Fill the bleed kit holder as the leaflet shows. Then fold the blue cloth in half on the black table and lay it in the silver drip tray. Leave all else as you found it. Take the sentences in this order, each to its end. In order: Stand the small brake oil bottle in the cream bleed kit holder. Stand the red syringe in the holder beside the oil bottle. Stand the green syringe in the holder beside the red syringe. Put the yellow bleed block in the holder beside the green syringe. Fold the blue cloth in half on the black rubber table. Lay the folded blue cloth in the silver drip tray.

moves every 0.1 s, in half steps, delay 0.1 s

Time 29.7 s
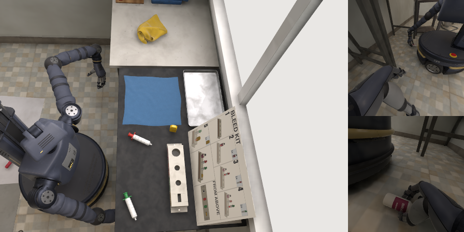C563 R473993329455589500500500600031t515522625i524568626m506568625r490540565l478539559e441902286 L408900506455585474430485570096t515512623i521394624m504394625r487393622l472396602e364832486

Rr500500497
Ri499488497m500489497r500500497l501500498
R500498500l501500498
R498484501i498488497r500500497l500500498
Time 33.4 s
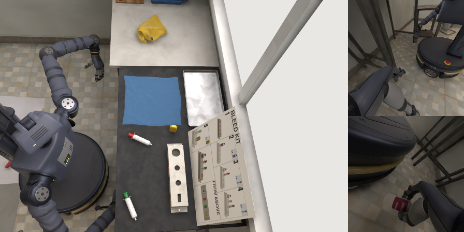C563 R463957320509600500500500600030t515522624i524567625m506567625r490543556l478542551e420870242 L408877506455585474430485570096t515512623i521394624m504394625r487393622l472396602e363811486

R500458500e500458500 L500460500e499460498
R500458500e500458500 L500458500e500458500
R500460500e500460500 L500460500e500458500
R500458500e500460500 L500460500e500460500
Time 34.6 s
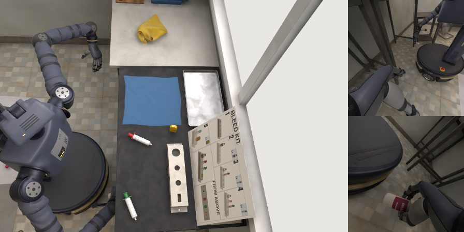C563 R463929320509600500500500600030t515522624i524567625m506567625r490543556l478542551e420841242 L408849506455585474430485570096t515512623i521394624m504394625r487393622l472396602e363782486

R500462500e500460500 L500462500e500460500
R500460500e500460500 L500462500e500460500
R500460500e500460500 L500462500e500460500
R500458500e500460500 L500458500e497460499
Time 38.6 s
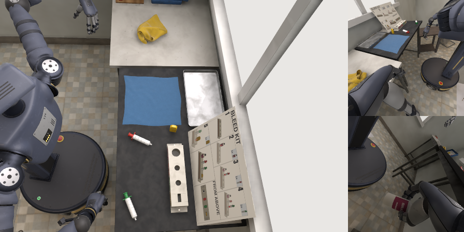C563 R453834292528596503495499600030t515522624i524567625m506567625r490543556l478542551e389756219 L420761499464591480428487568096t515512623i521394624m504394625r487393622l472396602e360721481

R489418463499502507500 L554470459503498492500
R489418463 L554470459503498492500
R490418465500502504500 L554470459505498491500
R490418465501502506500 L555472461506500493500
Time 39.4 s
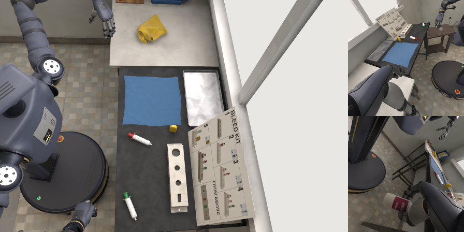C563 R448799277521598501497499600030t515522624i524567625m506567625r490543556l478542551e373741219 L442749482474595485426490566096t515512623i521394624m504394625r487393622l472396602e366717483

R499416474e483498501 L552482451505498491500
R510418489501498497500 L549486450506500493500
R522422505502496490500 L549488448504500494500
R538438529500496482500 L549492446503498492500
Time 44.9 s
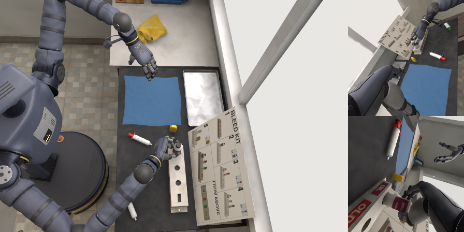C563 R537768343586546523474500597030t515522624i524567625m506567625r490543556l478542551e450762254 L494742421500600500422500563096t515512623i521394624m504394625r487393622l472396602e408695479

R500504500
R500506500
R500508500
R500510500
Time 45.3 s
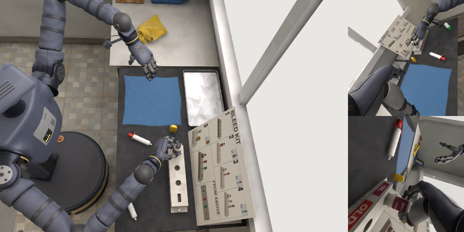C563 R537769343586546523474500597030t515522624i524567625m506567625r490543556l478542551e450763254 L494742421500600500422500563096t515512623i521394624m504394625r487393622l472396602e408695479

R500512500
R500512500
R500510500
R500510500
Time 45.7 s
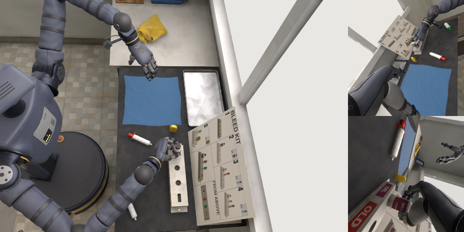C563 R537772343586546523474500597030t515522624i524567625m506567625r490543556l478542551e449764254 L494742421500600500422500563096t515512623i521394624m504394625r487393622l472396602e408695479

R498510501
R497510499
R499510498
R500512500
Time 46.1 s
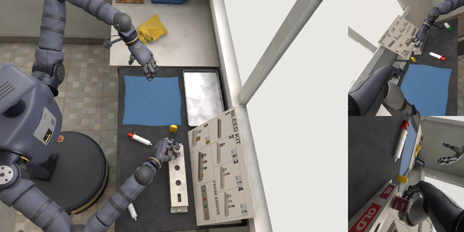C563 R537775343586545523474500597030t515522624i524567625m506567625r490543556l478542551e449766254 L494742421500600500422500563096t515512623i521394624m504394625r487393622l472396602e408695479

R500512500
R500510500
R500508500
hold
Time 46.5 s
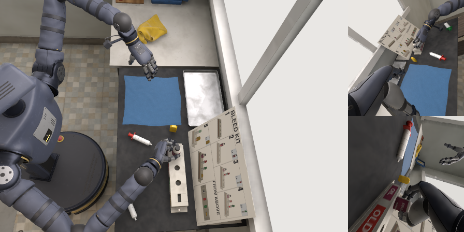C563 R537777343586545523474500597030t515522624i524567625m506567625r490543556l478542551e449767254 L494742421500600500422500563096t515512623i521394624m504394625r487393622l472396602e408695479

hold
R500504500
hold
Rt503521495i498489497m500489496
R500500500
hold
hold
hold
R500500500
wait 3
Rt502516497i499492498m499492497
R500502500t501505499i500497499m500497499
R499504498t500499500i500501500m500501500
Rt500498500i500502500m500502500
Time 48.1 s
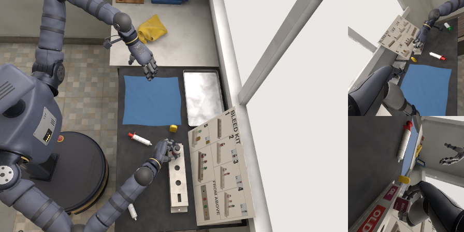C563 R537777343586545523474500597031t515521624i524568625m507567625r490543556l478542551e449767254 L494742421500600500422500563096t515512623i521394624m504394625r487393622l472396602e408695479

Rt500497500i500504500m500503500
Rt501496500i500504500m500504500
Rt500489500i500513500m500514500r500498504l501498503
Ri500513500m500514500r500499503l500499503
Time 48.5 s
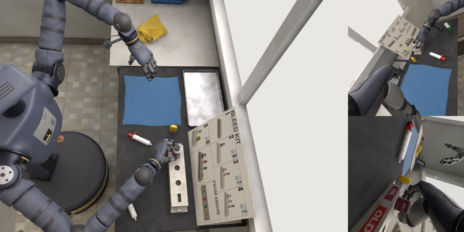C563 R537777343586546523474500597039t515517624i524572625m507571626r490543556l478542551e448767254 L494742421500600500422500563096t515512623i521394624m504394625r487393622l472396602e408695479

Rt500493500r500498507l501498505
Rt500498500r500499504l500499503
hold
Rr500500502l500500502
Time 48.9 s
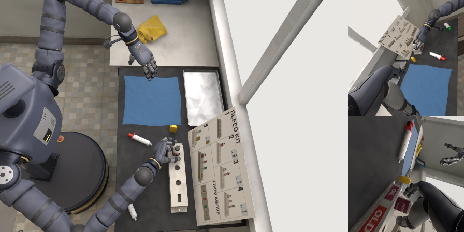C563 R537777342586546523474500597060t515509624i524584625m507584626r490541562l478540556e448767254 L494742421500600500422500563096t515512623i521394624m504394625r487393622l472396602e408695479

Rr500500502
Rr500500502
Rr500500502l501500502
hold
R497496499
R485484496r500499501
R472468493
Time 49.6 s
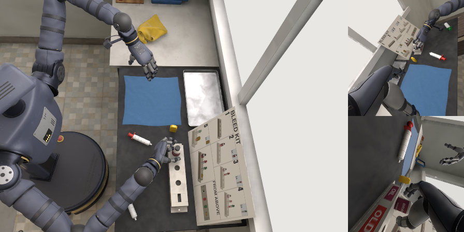C563 R537777342586546523474500597060t515509624i524584625m507584626r490541565l479540559e448767254 L494742421500600500422500563096t515512623i521394624m504394625r487393622l472396602e408695479

R456454492499502503500
R446448493501506506500
R443456505503512512500
R445470519505520520500
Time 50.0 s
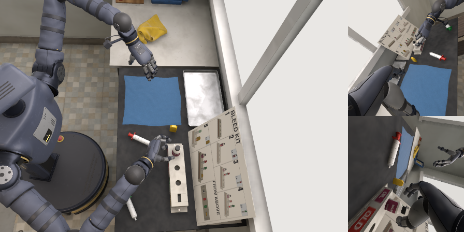C563 R528768341586547521476499597060t515509624i524584625m507584626r490540566l479540559e446763249 L494742421500600500422500563096t515512623i521394624m504394625r487393622l472396602e408695479

R451482528504524522500
R455488532504524522500
R459488530506522522500
R461490525506522522500
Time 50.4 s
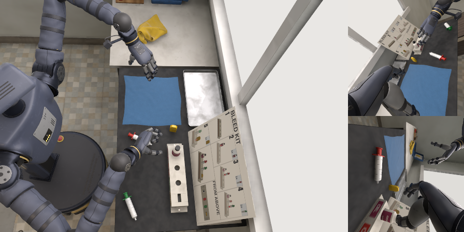C563 R515763347579561508495493600060t515509624i524584625m507584626r490540566l479540559e449759252 L494742421500600500422500563096t515512623i521394624m504394625r487393622l472396602e408695479

R467492520504520518500
R474492519502516514500
R481494516502510510500
R486496509502508508500
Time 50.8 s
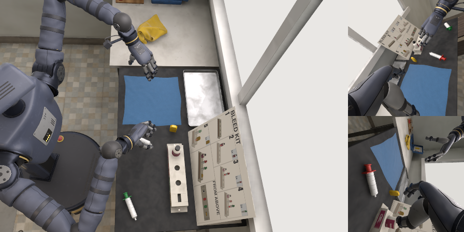C563 R509762351571570500510490599060t515509624i524584625m507584626r490540566l479540559e453757256 L494742421500600500422500563096t515512623i521394624m504394625r487393622l472396602e408695479

R491498504
R495498503501502502500
R498500501
hold
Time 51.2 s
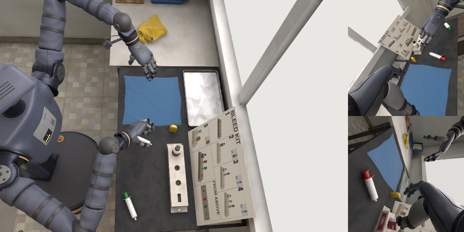C563 R507761352569572498514490599060t515509624i524584625m507584626r490540566l479540559e454757258 L494742421500600500422500563096t515512623i521394624m504394625r487393622l472396602e408695479

hold
R500496500 L500496500
R500486500e500480500 L500486500e500484500
R500470500e499464498 L499470498e500468500
R500456500e500456500 L497458499e500458500
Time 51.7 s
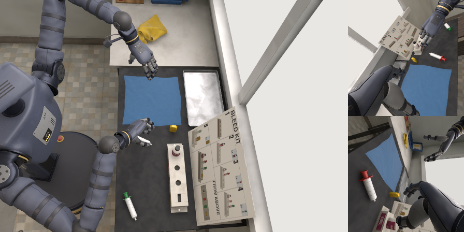C563 R507759352569572498514490599060t515509624i524584625m507584626r490540566l479540559e454755257 L494740421500600500422500563096t515512623i521394624m504394625r487393622l472396602e408694479

R500448500e501452502 L498448501e499456498
R500450500e501454502 L500450500e499456498
R498456501e500458500 L500456500e502458499
R498458501e500458500 L500458500e502458499
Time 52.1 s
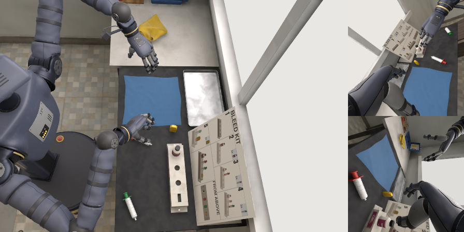C563 R507748352569572498514490599060t515509624i524584625m507584626r490540566l479540559e454745258 L494729421500600500423500563096t515512623i521394624m504394625r487393622l472396602e408684478

R500458500e500458500 L500458500e500458500
R499460498e500458500 L500458500e500458500
R499460498e500460500 L500460500e500458500
R500464500e500462500 L500464500e500460500
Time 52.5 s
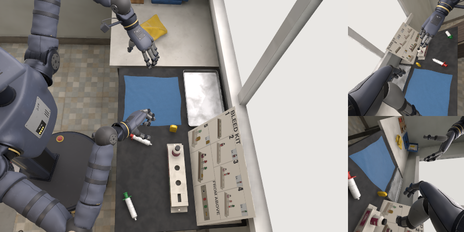C563 R507739352569572498514490599060t515509624i524584625m507584626r490540566l479540559e454735258 L494720421500600500423500563096t515512623i521394624m504394625r487393622l472396602e408675478

R500474500e497470499 L500474500e501464502
hold
hold
hold
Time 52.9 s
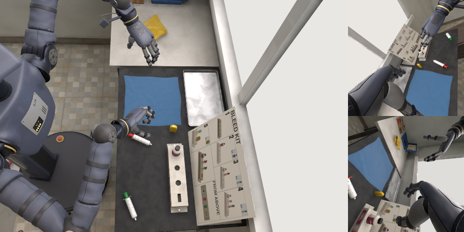C563 R507735352569572498513490599060t515509624i524584625m507584626r490540566l479540559e454729257 L494716421500600500422500563096t515512623i521394624m504394625r487393622l472396602e408668479

hold
hold
R492518506500504504500t500504500i500496500m500496500
R485542511502508508500t500505500i500495500m500495500
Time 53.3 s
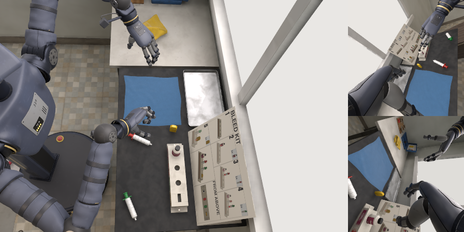C563 R507735352569573498514490598060t515509624i524584625m507584626r490540566l479540559e454729257 L494715421500600500422500563096t515512623i521394624m504394625r487393622l472396602e408668479

R480564514502512510500i500495500m500495500
R475578516502514513500t500504500i500496500m500496500
R470586521502516514500i500498500
R468590522503518516500t500510499i500495500m500495499r500501498l500500499
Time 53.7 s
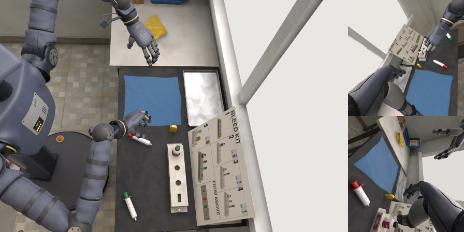C563 R502750355562578493524490596049t515515625i524578625m507578626r490540566l479540559e454737260 L494715421500600500422500563096t515512623i521394624m504394625r487393622l472396602e408668479

R470590521503518516500t500502500i500498500m500498500r500501500l500499500
R474584519504516514500i500501500m500501500r500500501
R482574513502512510500t500496500i500502500m500502500r500500501
R488562508501506506500
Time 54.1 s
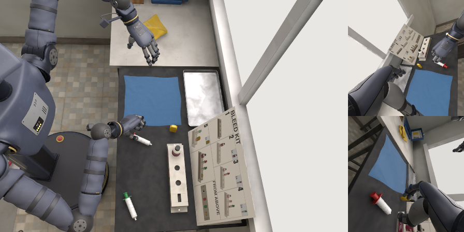C563 R495770360551585488537490592043t515518624i524577625m507576625r490540566l479539559e452749266 L494715421500600500422500563096t515512623i521394624m504394625r487393622l472396602e408668479

R493548503
R496534500
R499520498500502500500
R500510500
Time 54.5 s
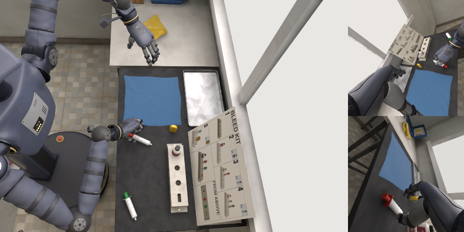C563 R494780360549586487539491592046t515516624i524577625m507577625r490541566l479539559e449755267 L494715421500600500422500563096t515512623i521394624m504394625r487393622l472396602e408668479

hold
hold
hold
R500510500e500496496
R500522500e496502495
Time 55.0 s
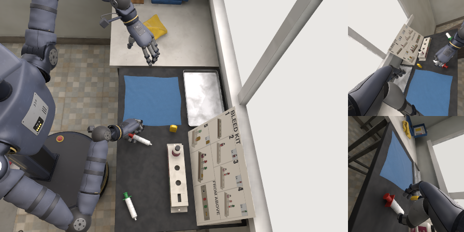C563 R494781361549586487540491591046t515516624i524577625m507577625r490541566l479539559e449756267 L494715421500600500422500563096t515512623i521394624m504394625r487393622l472396602e408668479

R501530497e489514496
R499532498
R500528500
R501520502
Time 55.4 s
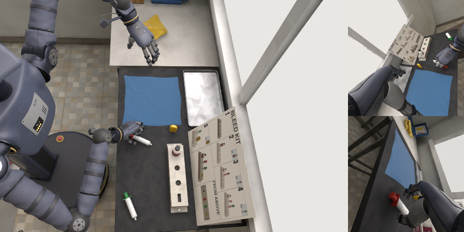C563 R494787360549586487540491591046t515516624i524577625m507577625r490541566l479539559e446759267 L494715421500600500422500563096t515512623i521394624m504394625r487393622l472396602e408668479

R498510501
hold
hold
hold
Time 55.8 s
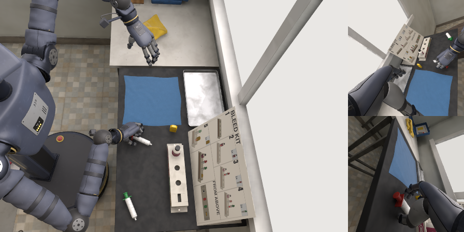C563 R494789360549586487540491591046t515516624i524577625m507577625r490541566l479539559e446760267 L494715421500600500422500563096t515512623i521394624m504394625r487393622l472396602e408668479

Rt500505500i500495500m500495500
hold
Rt500505500i500495500m500495500
Rt500504500i500495500m500495500
Rt500504500i500495500m500495500
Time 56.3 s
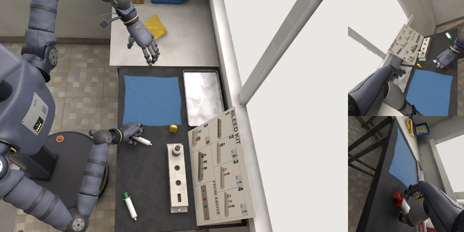C563 R494789360549586487540491591036t515521624i524572625m507572625r490541566l479539559e446760267 L494715421500600500422500563096t515512623i521394624m504394625r487393622l472396602e408668479

Ri500495500m500495500
Rt500504500i500495500m500495500
Rt500504500i500495500m500495500
Rt500504500i500495500m500495500
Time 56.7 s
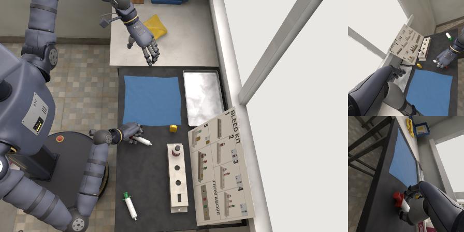C563 R494789360549586487540491591026t515525624i524566625m507566625r490541566l479539559e446760267 L494715421500600500422500563096t515512623i521394624m504394625r487393622l472396602e408668479

Rt500504500i500495500m500495500
Rt500504500i500495500m500495500
Rt500499500m500495500
Rt500504499i499498499m500499499
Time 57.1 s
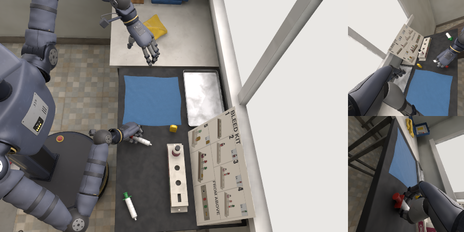C563 R494789360549586487540491591018t515528625i524561626m507561626r490541566l479539559e446760267 L494715421500600500422500563096t515512623i521394624m504394625r487393622l472396602e408668479

Rt501512497i499495498m499497498r500500498l500501498
Rt502519495i499494498m499495497r500500497l501500497
Ri499492497m499493497l501501497
Rt502517495i499491497m500492497r500500497l501501497
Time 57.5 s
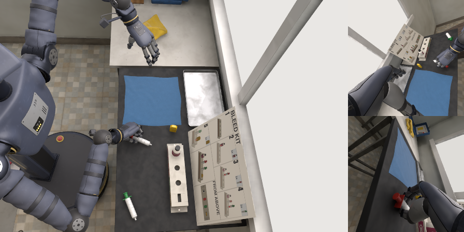C563 R494789360549586487540491591016t515530624i524561626m506560625r490540564l479539557e446760267 L494715421500600500422500563096t515512623i521394624m504394625r487393622l472396602e408668479

Ri498490497r500500497
R500488500l500500498
R500464500r500500497l500500498
R505440497504500503500
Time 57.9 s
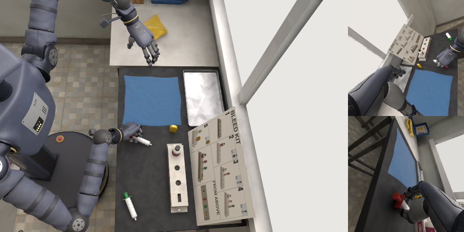C563 R494787360549586487540491591015t515529624i523560626m506560625r490540561l479540554e446759267 L494715421500600500422500563096t515512623i521394624m504394625r487393622l472396602e408668479

R512424492507504506500t501517495r500501497l500501498
R519434484514510511500
R527460478523514516500
R534480473526518518500r499501498l500501499
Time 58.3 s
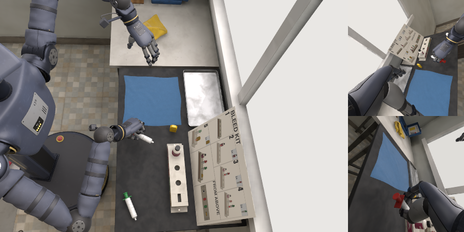C563 R497773358543590492545486588015t515529624i523560626m506559625r490541558l479541552e449753265 L494715421500600500422500563096t515512623i521394624m504394625r487393622l472396602e408668479

R535486470526518518500
R535488470526518518500
R533488471526518518500
R534488473528518518500
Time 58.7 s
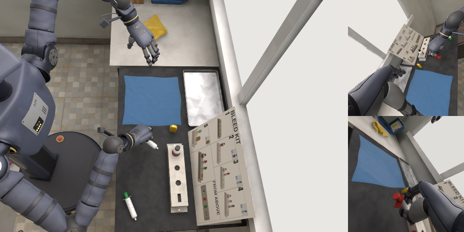C563 R504770352530595506559476577015t515529624i523560626m506559625r490542556l478542551e446754261 L494715421500600500422500563096t515512623i521394624m504394625r487393622l472396602e408668479

R535488470528518518500
R533490471526518518500e490498483
R533488471526518517500e491498486
R533488471526516517500
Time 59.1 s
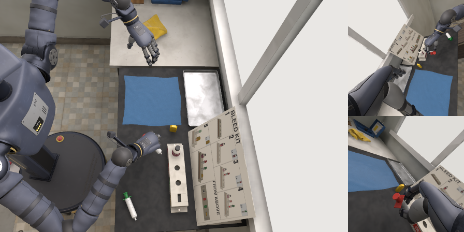C563 R512767346518595525574470560015t515529624i523560626m506559625r490542556l478542551e443755256 L494715421500600500422500563096t515512623i521394624m504394625r487393622l472396602e408668479

R533490471526516518500
R533490471526518518500
R533490471526518518500
R533490471526518518500
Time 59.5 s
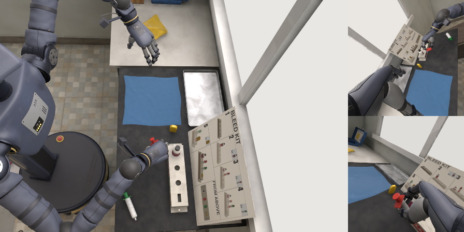C563 R518765341510591541584471546015t515529624i523560626m506559625r490542556l478542551e441756255 L494715421500600500422500563096t515512623i521394624m504394625r487393622l472396602e408668479

R533490471526518518500
R533490471528518518500
R531490472526518518500
R531490472526518518500
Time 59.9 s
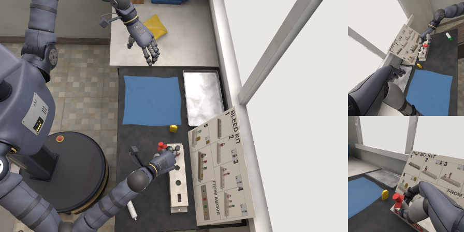C563 R525763335504581558593475528015t515529624i523560626m506559625r490542556l478542551e440758255 L494715421500600500422500563096t515512623i521394624m504394625r487393622l472396602e408668479

R532490474526518518500
R532492474526518518500
R531492472526518518500
R529492473526518517500
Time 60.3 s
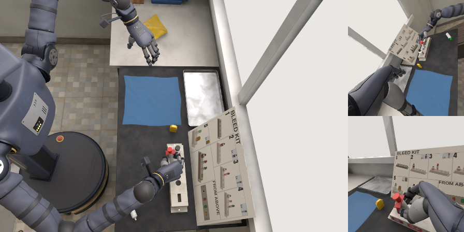C563 R532760330502568573598485510015t515529624i523560626m506559625r490542556l478542551e440759256 L494715421500600500422500563096t515512623i521394624m504394625r487393622l472396602e408668479

R527492474526516517500
R526496476523514516500
R522504481519514511500
R515516489512510507500
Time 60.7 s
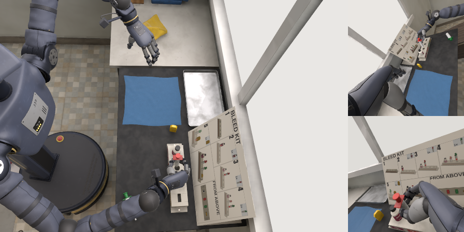C563 R538758324504554584600497497015t515529624i523560626m506559625r490542556l478542551e440760258 L494715421500600500422500563096t515512623i521394624m504394625r487393622l472396602e408668479

R506526495
R502524499501500502500
R500514500
R500506500
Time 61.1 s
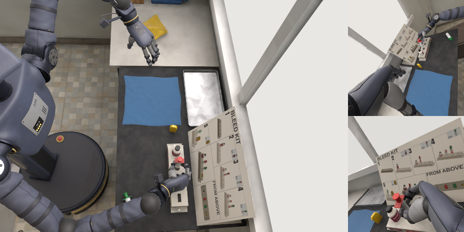C563 R539763323505550586600500494015t515529624i523560626m506559625r490542556l478542551e439762259 L494715421500600500422500563096t515512623i521394624m504394625r487393622l472396602e408668479

hold
hold
R501514497499500503500
R503526496497500504500
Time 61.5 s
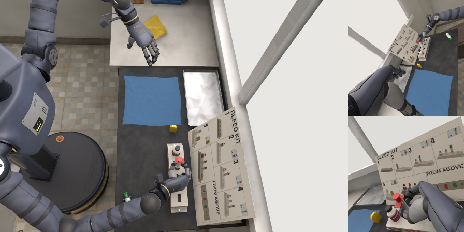C563 R539764323505550586600500494015t515529624i523560626m506559625r490542556l478542551e439762259 L494715421500600500422500563096t515512623i521394624m504394625r487393622l472396602e408668479

R502522499
R502510499
hold
hold
